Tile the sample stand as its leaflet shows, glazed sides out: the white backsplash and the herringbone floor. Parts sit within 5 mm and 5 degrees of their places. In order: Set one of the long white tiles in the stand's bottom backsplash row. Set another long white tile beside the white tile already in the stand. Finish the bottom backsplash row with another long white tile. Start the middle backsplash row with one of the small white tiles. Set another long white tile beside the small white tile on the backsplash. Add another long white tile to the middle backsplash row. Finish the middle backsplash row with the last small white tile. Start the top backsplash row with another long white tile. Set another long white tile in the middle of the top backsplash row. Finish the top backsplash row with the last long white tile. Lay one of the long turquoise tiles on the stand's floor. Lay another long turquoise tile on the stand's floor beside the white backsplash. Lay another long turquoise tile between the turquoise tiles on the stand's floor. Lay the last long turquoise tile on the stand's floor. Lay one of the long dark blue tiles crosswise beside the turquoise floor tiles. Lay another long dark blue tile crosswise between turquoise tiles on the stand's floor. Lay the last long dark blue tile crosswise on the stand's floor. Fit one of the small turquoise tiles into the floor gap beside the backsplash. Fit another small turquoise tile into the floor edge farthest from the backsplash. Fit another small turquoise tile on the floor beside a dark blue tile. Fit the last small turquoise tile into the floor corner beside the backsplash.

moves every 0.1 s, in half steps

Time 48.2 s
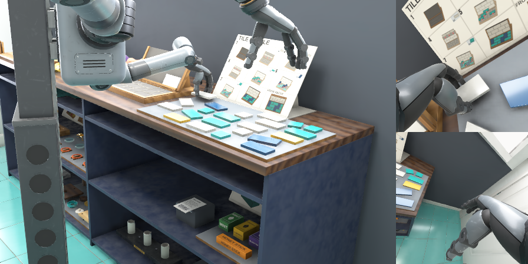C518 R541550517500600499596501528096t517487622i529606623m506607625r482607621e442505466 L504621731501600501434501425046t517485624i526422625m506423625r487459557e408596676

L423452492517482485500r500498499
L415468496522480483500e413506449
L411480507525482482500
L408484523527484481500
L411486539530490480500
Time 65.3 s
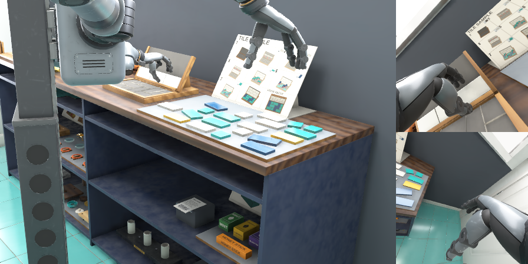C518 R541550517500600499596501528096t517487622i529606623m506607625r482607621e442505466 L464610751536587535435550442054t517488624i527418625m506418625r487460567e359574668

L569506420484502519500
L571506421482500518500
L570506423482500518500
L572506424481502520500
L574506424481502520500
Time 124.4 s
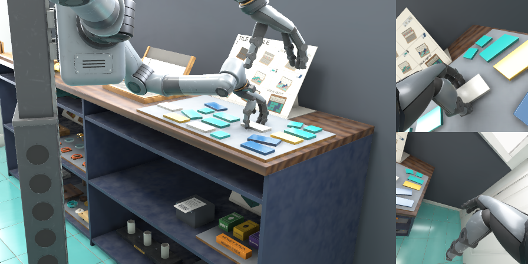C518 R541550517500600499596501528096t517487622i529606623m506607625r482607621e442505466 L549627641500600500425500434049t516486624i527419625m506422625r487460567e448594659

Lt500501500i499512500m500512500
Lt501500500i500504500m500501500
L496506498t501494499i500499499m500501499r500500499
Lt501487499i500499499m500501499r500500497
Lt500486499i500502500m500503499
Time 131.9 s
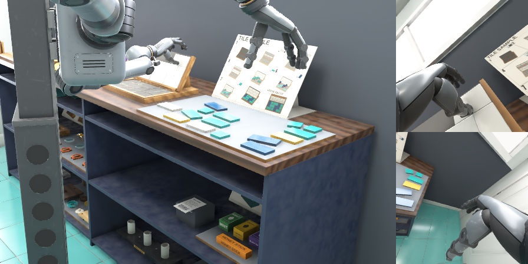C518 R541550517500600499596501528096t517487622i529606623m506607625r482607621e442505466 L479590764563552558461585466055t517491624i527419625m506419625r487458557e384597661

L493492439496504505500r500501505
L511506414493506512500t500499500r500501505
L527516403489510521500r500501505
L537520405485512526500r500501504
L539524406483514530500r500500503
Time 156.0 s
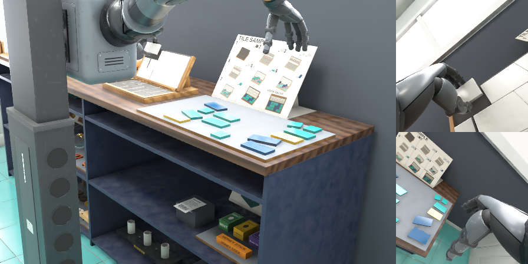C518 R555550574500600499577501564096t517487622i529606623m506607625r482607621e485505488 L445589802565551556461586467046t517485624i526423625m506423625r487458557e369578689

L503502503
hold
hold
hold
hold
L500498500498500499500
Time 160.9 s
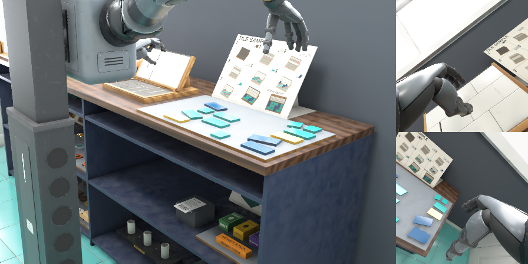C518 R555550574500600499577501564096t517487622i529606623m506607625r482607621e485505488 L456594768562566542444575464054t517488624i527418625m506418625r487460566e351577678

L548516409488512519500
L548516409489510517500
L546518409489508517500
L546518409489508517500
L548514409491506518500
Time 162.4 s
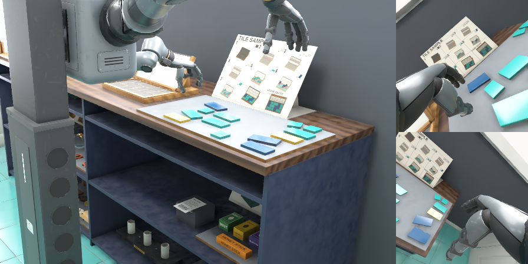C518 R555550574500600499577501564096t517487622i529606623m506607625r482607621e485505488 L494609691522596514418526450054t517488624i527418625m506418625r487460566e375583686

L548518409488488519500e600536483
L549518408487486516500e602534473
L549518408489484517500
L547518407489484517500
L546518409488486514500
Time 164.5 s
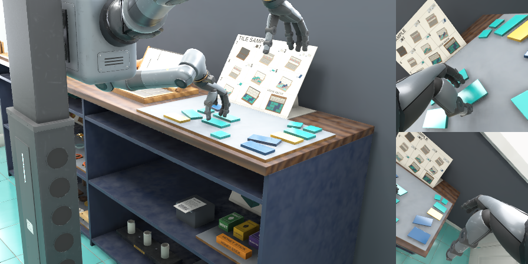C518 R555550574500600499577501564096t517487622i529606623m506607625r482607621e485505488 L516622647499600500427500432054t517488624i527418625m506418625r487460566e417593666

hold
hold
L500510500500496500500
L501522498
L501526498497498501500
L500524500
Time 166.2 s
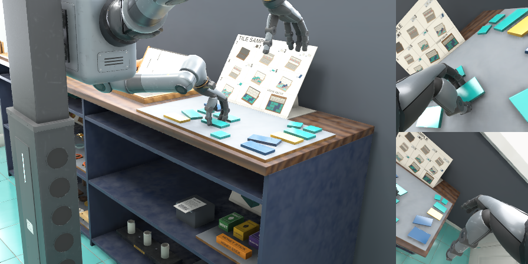C518 R555550574500600499577501564096t517487622i529606623m506607625r482607621e485505488 L516627646499600499428499430045t517484624i526423625m506423625r487460565e416594665

Lt501489499i500506500m500507499r500500497
Li500506499r500500497
hold
Lr500500497
L499492502
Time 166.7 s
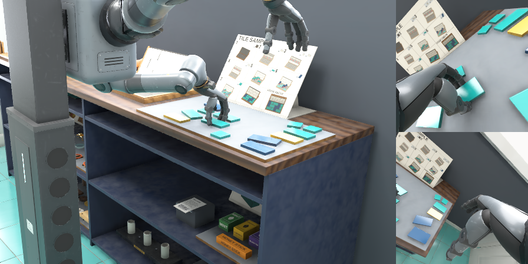C518 R555550574500600499577501564096t517487622i529606623m506607625r482607621e485505488 L516627647499600499428499430044t517484624i526424625m506424625r487460561e416594665

L497472501
L487456521500498500500t501488498r500499498
L469454550500496500500e475494531
L452466575500492500500e454496539
L443484587500488500500r500499499e440498536
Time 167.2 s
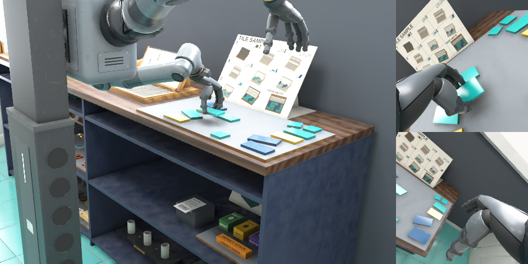C518 R556550574500600499577501564096t517487622i529606623m506607625r482607621e485505488 L510618656499600499431499428043t517484624i526424624m506424625r487459557e411594670

L440494594500484500500e435498532
L443496591502484501500e437496528
L443498591502486501500e436494525
L441498591500488500500e434490523
L441498592500488500500e435486521
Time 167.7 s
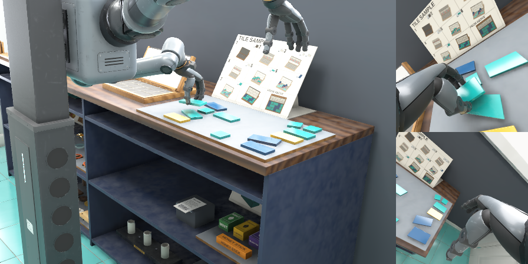C518 R555550574500600499577501564096t517487622i529606623m506607625r482607621e485505488 L494617681499600499441499419043t517484624i526424624m506424625r487458557e393592678

L441498592502490501500e436482519
L442498589502492501500e437480517
L440498590
L438496587500496500500
L434496588
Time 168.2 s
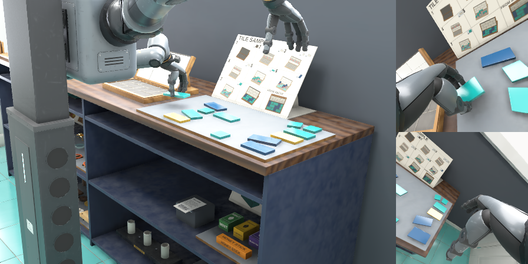C518 R555550574500600499577501564096t517487622i529606623m506607625r482607621e485505488 L477617706499600499446499416043t517484624i526424624m506424625r487458557e375587682

L430498586
L429498583502500501500
L428496581502502501500e435460506
L426496576502504501500
L422496574500506500500
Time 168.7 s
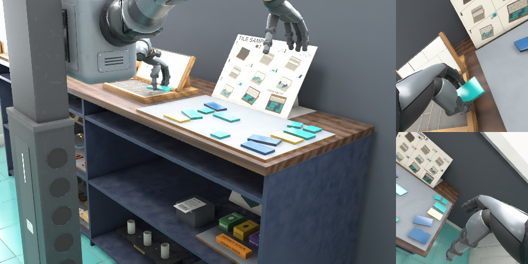C518 R555550574500600499577501564096t517487622i529606623m506607625r482607621e485505488 L458616728499600500445499416043t517484624i526424624m506424625r487458557e358577683

L418498573500508500500
L417498572500510500500
L417498570502512501500
L417496570502514501500
L419496571500514500500
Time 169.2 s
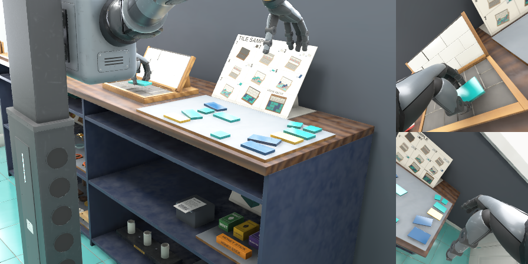C518 R555550574500600499577501564096t517487622i529606623m506607625r482607621e485505488 L435616748499600500436499423043t517484624i526424624m506424625r487458557e344566681

L419498571500516500500
L417498570500516500500
L417500570500516500500
L420504569502512501500
L434516555502508501500
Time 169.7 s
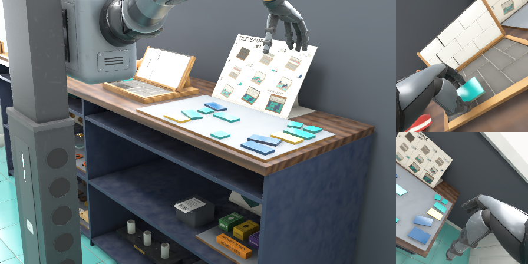C518 R555550574500600499577501564096t517487622i529606623m506607625r482607621e485505488 L413616767499600499426499433043t517484624i526424624m506424625r487458557e340557682

L460528533
L481526516
L496514505
hold
L501500498
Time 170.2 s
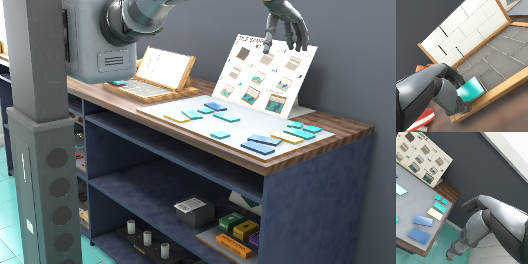C518 R555550574500600499577501564096t517487622i529606623m506607625r482607621e485505488 L407621772499600499425499434043t517484624i526424624m506424625r487458557e341559683

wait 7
L500500500
hold
hold
hold
L506502502500502506500
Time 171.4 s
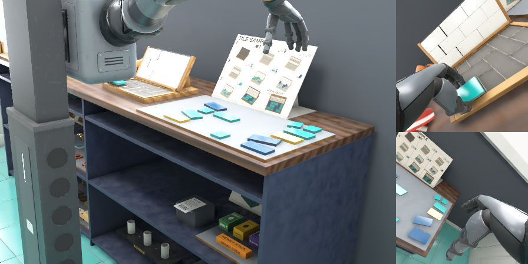C518 R555550574500600499577501564096t517487622i529606623m506607625r482607621e485505488 L407621772499600500425499434043t517484624i526424624m506424625r487458557e341559683

L511506505500502511500
L509506504
L502506501501500503500t500492499i500503500m500505499r500499500
Lt500497500i500501500m500502500r500499500
L498500499t500501500i500499500m500499500r500501500
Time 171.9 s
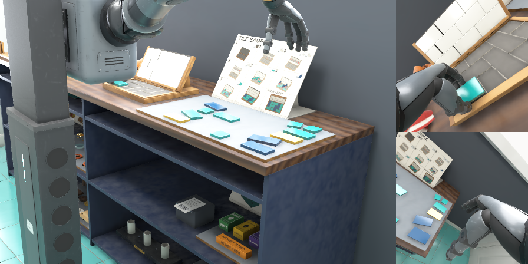C518 R555550574500600499577501564096t517487622i529606623m506607625r482607621e485505488 L408623773494600500425495434044t517484624i526423625m506424625r486457557e343559685

Lt500501500i500499500m500499500r500501500
Lt500502500i500498500m500498500
Lt500503500i500497500m500496500r500500502
Lt500502500r500501505
Lr500502506
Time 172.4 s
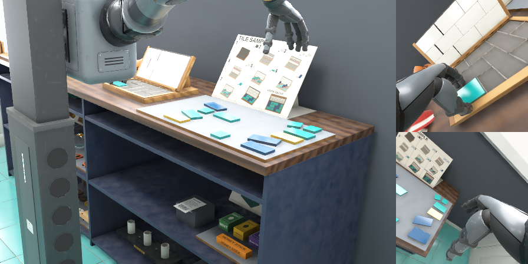C518 R555550574500600499577501564096t517487622i529606623m506607625r482607621e485505488 L408623773494600500425495434051t517487624i527420625m506419625r487459559e343559685

Lr500501506
Lr500500505
hold
hold
L503482499r500500501
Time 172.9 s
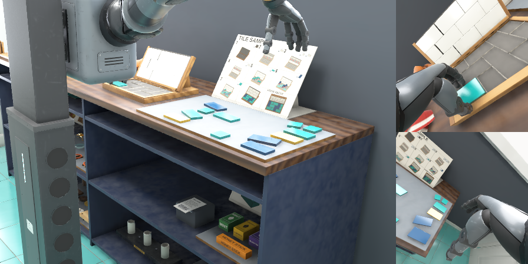C518 R555550574500600499577501564096t517487622i529606623m506607625r482607621e485505488 L408623773494600500425495434052t517487624i527420625m506419625r487460566e343559685

L509464493t500501500i500498500m500499500
L531464472
L556474447e489488495
L570484434
L574494431
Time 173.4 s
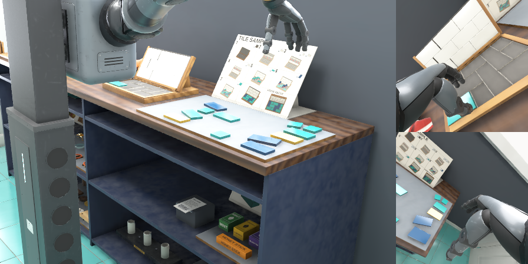C518 R555550574500600499577501564096t517487622i529606623m506607625r482607621e485505488 L419615763494600500425496434054t517488624i527418625m506418625r487460567e341556684

L574502429498502499500
L576502430499502497500
L576502430
L576500430
L576500430499500497500
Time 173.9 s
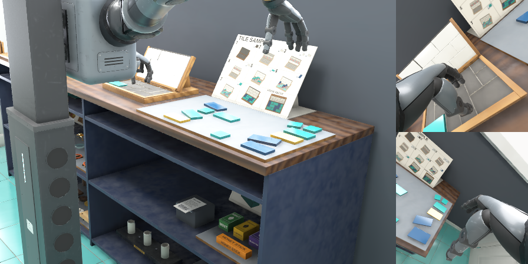C518 R555550574500600499577501564096t517487622i529606623m506607625r482607621e485505488 L440615744494600500424496435054t517488624i527418625m506418625r487460567e345562684

L576500430
L577500428499502497500
L574500431
L574502429
L574502429
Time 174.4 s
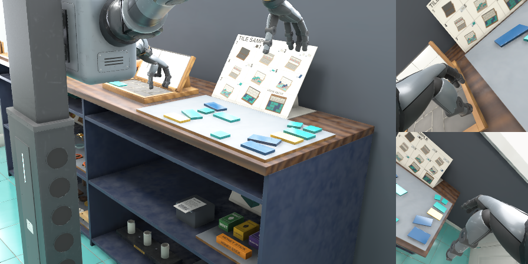C518 R555550574500600499577501564096t517487622i529606623m506607625r482607621e485505488 L461616725496600500424497435054t517488624i527418625m506418625r487460567e356572686

L576500430499502497500
L576500430
L574500429
L574500429
L576502432
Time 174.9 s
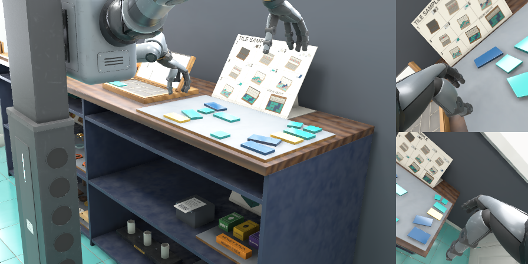C518 R555550574500600499577501564096t517487622i529606623m506607625r482607621e485505488 L479616707497600500423498436054t517488624i527418625m506418625r487460567e375582687

L576502432499502497500
L574500429
L574500429e578514489
L574500429e581510488
L574500431e579508481
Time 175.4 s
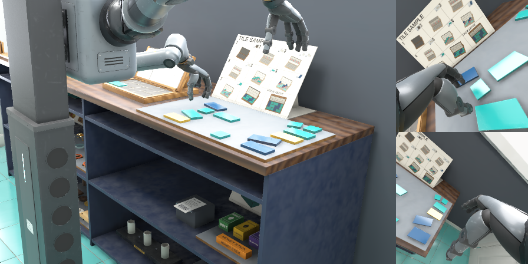C518 R555550574500600499577501564096t517487622i529606623m506607625r482607621e485505488 L502616686498600500423498436054t517488624i527418625m506418625r487460567e397587684

L574500431499502497500
L576500430
L574504431
L567508437
L549518455
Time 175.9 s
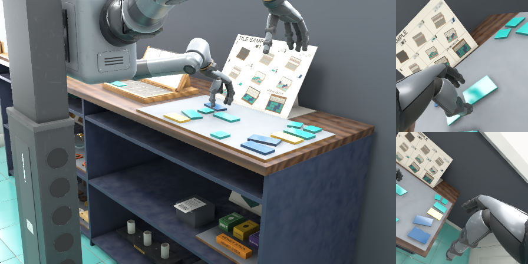C518 R555550574500600499577501564096t517487622i529606623m506607625r482607621e485505488 L522617667499600499422498437054t517488624i527418625m506418625r487460567e418588675

L526524474
L511516489
L501506498
L499502502
hold
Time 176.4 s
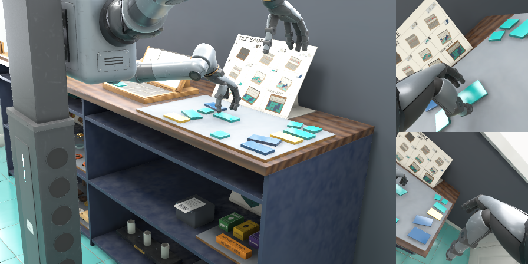C518 R555550574500600499577501564096t517487622i529606623m506607625r482607621e485505488 L526621664499600499422499437054t517488624i527418625m506418625r487460567e421588673

L500502500
hold
hold
hold
L501514503
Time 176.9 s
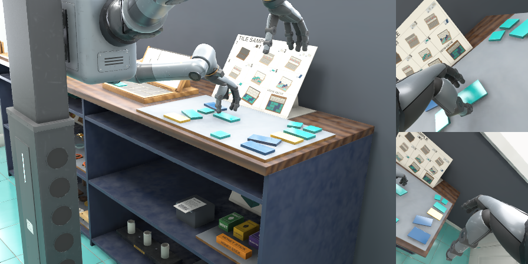C518 R555550574500600499577501564096t517487622i529606623m506607625r482607621e485505488 L526621664499600499422499437054t517488624i527418625m506418625r487460567e421588673

L503528503
L502532501e497502501
L500526500
L500516500
hold
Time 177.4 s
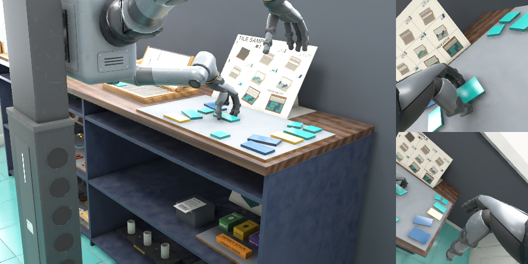C518 R555550574500600499577501564096t517487622i529606623m506607625r482607621e485505488 L527627664499600500422499437053t517488624i527418625m506418625r487460567e420589672

L498504499
Lt500497500i500503500m500503500
Lt500491500i499508500m500509500
Lt500488500i499512500m500512500
Lt500489500i499511500m500512500
Lt500497499i500500499m500499499
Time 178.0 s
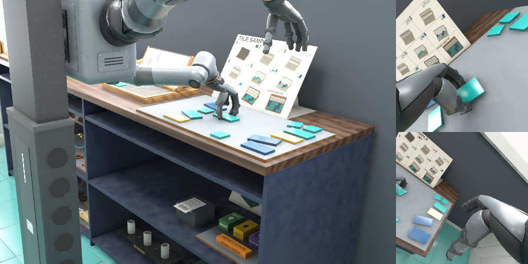C518 R555550574500600499577501564096t517487622i529606623m506607625r482607621e485505488 L527627664500600500422500437044t516485624i526425625m506424625r487460567e420589672

Lt501492498i500500499m500499499r500500497
Lt502488498i500502499m500501499
Lt501489499r500500497
Lt501489499i500506500m500505499r500500497
Lr500500497
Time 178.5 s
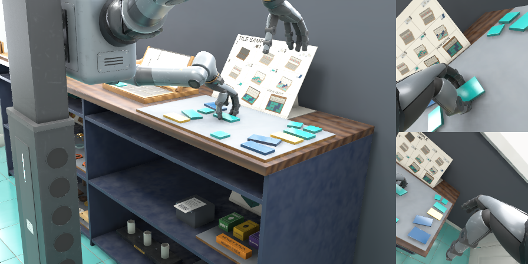C518 R555550574500600499577501564096t517487622i529606623m506607625r482607621e485505488 L526627664499600500422499437044t517483624i526423625m506423624r487460563e420589672

hold
Lr500500497
L500492500
L497474501
L486458518r500499498
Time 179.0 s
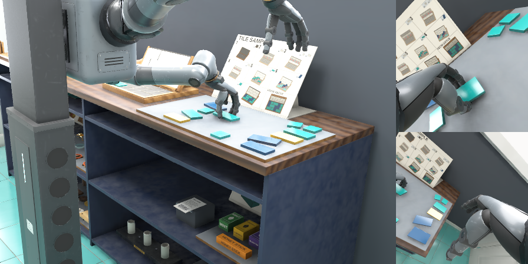C518 R555550574500600499577501564096t517487622i529606623m506607625r482607621e485505488 L526625664499600499422499437044t517483624i526423625m506423624r487460559e420589673

L465454544501498498500
L447464565503498497500
L438480576503500497500r500499499e432496539
L437492580503500497500e424492538
L437496580503500497500e422492533
